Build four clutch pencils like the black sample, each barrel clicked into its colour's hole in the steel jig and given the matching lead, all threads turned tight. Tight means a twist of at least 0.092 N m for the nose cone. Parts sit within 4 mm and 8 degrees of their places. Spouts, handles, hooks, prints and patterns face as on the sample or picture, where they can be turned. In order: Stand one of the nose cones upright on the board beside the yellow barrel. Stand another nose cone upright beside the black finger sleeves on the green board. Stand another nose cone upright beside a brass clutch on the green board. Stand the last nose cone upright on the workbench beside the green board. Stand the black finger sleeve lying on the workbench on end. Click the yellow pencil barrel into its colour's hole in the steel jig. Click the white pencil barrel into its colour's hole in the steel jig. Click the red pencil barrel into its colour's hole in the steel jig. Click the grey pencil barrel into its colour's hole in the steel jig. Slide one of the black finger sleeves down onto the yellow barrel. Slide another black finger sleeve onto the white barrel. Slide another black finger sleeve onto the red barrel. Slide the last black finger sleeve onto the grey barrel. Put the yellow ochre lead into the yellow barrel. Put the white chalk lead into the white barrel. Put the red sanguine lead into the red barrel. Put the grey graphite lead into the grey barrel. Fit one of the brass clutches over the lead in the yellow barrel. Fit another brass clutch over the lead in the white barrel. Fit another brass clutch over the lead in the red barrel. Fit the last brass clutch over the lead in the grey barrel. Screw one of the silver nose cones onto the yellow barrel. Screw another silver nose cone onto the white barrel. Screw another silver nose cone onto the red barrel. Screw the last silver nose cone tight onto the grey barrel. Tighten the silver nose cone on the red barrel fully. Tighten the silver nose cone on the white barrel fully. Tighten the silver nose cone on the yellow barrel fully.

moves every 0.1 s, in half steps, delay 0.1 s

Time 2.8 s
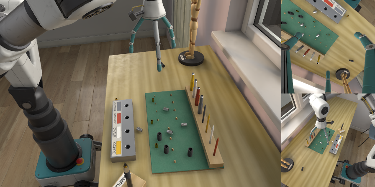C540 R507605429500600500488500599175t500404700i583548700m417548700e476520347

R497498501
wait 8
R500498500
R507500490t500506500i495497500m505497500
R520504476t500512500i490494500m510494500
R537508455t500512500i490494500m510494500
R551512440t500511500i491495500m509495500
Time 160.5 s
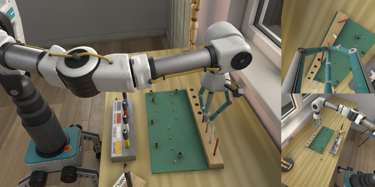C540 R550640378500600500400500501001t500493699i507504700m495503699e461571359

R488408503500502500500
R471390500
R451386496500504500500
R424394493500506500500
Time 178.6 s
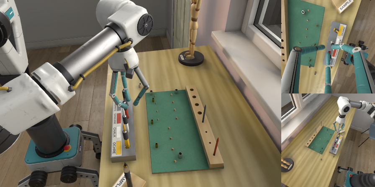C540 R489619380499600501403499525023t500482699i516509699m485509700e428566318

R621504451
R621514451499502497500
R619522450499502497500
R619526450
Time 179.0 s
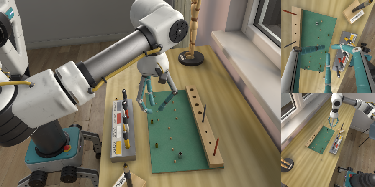C540 R509621371499600501403499526023t500482699i516509699m484509700e436566324

R618530452499502497500
R618530452
R618530452
R618530452497502496500
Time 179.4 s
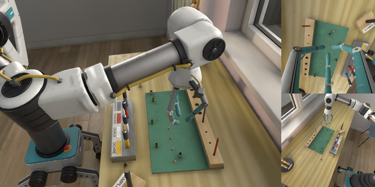C540 R529626363499600501404499527023t500482699i516509699m484509700e445567334

R612528456
R600524461497502496500
R579518469
R555512477
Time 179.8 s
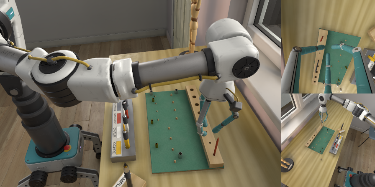C540 R546631356499600501404499528023t500482699i516509699m484509700e457565351

R531506486
hold
hold
hold
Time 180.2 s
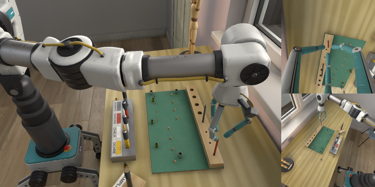C540 R551632354500600500404500528023t500482699i516509699m484509700e461564358

hold
hold
R494516504t500504501i496498500m505498500
R492532503
R492546503t500504500i496498500m505498500
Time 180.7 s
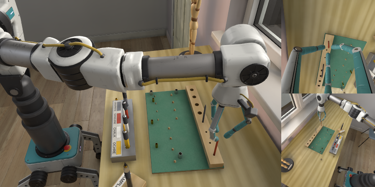C540 R551635354500600500404500528017t500485700i513508699m487508700e460565358

R492546503t500506500i496497500m504497500
R494530504t500506500i496497500m504497500
R494516504t500505500i496497500m504497500
Rt500506500i496498500m505497500
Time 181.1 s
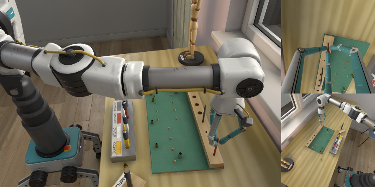C540 R551641354500600500404500528005t500492700i509505699m492504700e460568357

Rt500506500i496498500m505497500
Rt500502499i498499499m503499499
R495498502t500505497i492495496m508495496
Rt500506496i490494495m509494495
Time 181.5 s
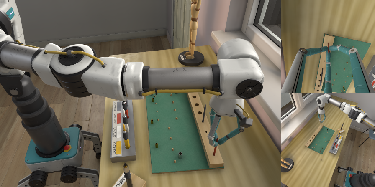C540 R551641354500600500404500528002t500493700i508504699m494504700e460568357

Ri491495496
Rt500506498
Rm508496496
hold
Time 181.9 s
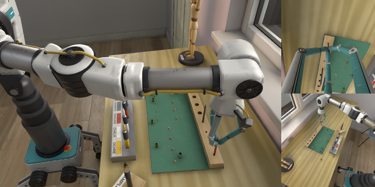C540 R551641354500600500404500528001t500493699i507504699m494503699e460568357

hold
R492494503
R490494502
hold
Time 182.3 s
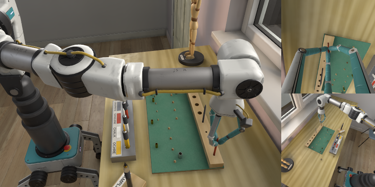C540 R550641354500600500404500528001t500494699i507504699m494504699e460569356

hold
hold
R498494504
R500490504
R500474504
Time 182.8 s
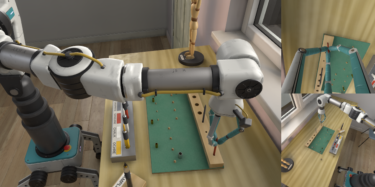C540 R550641354500600500404500528001t500494699i507504699m494504699e460568356

R496456503
R490428506
R481408511
R460398528
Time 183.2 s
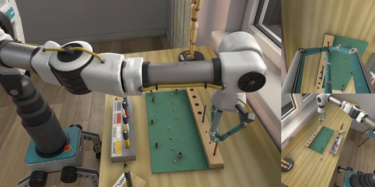C540 R550634355500600500404500528001t500494699i507504699m494504699e459564355

R436404542
R410426559
R392448568
R385468574
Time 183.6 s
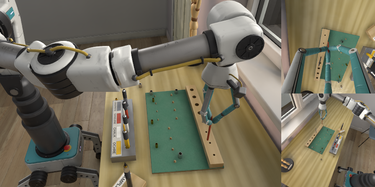C540 R541619361501600499404501528001t500494699i507504699m494504699e451562342

R381478578
R381482578
R382482581
R382484581503502504500
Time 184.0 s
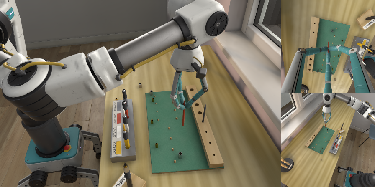C540 R522616373502600499404502528001t500494699i507504699m494504699e443564332

R382484581e472502471
R383484579
R383484579
R383484579
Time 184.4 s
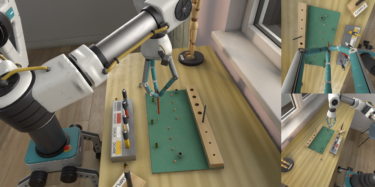C540 R503613386501600500404501529001t500494699i507504699m494504699e439564328

R384484580
R390486574
R399486567
R419488554
